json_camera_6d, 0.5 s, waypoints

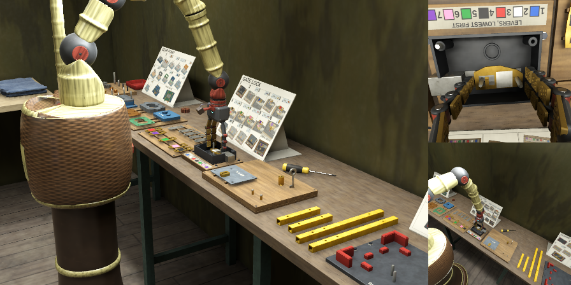R 12 15 2238, -2 93 37, -51 -33 80, 85. Base. Camera 801, -1 -94 -33
{"arm": {"position": [0.012, 0.015, 2.238], "rotation": [-0.863, 0.171, -0.476, -0.505, -0.329, 0.798], "gripper": 0.085}, "base": [0.000, 0.000, 0.000]}

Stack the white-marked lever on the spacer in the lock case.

{"arm": {"position": [0.012, 0.001, 2.234], "rotation": [-0.862, 0.173, -0.476, -0.506, -0.331, 0.797], "gripper": 0.086}, "base": [0.000, 0.000, 0.000]}
